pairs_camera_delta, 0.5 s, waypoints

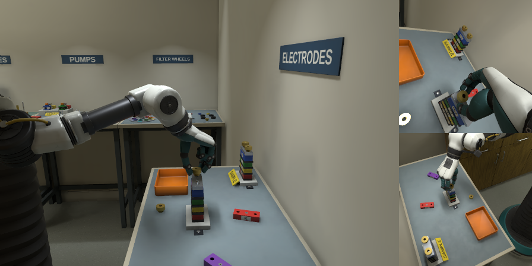R -9 98 763, 0 97 26, 81 -16 57, 26, tips 15 27 124, 24 68 125, 7 67 125, -10 42 56, -22 42 51. Base. Camera 432, 0 -97 -26

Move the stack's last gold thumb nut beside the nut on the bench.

position x=+0 y=+0 z=+1 rotation rx=+0.3 ry=+56.0 rz=+14.8 grip=+1 thumb thumb_x=+0 thumb_y=-1 thumb_z=+0 index index_x=+0 index_y=+0 index_z=+0 middle middle_x=+0 middle_y=+0 middle_z=+0 ring ring_x=+0 ring_y=-2 ring_z=+6 little little_x=+1 little_y=-3 little_z=+6 | base forward=+0 left=+1 turn_left=+0.0
